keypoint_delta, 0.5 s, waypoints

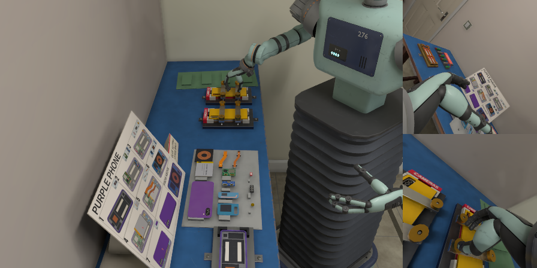R 104 794 1408, 0 100 0, -89 0 45, 34, tips 11 16 104, 20 63 105, 6 62 105. L 292 580 588, -69 -6 72, 71 -29 65, 81, tips 13 10 103, 18 -89 104, 3 -89 105. Base. Camera 1688, -3 59 81, 100 5 0

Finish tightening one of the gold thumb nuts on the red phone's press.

R453502504501499517499499483t500500500i500499500m500500500 L499500501499500500499500500
